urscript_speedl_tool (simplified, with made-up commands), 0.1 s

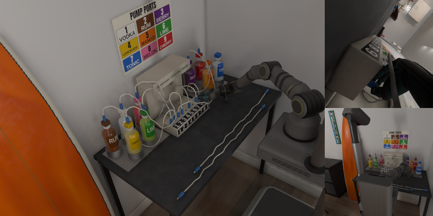R 116 990 1344, -91 15 38, -40 -16 -90, 7, tips 9 29 104, 21 48 106, 6 48 106. Base. Camera 1072, -7 62 78, 99 11 0

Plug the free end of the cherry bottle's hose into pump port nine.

speedl(in_tool([-0.032, 0.011, -0.006, 0.06, 0.00, -0.24]), a=5)
rq_move(255)
set_thumb([0.000, 0.000, 0.000])
set_index([0.000, 0.000, 0.000])
set_middle([0.000, 0.000, 0.000])
set_base([0.000, 0.000, 0.00])
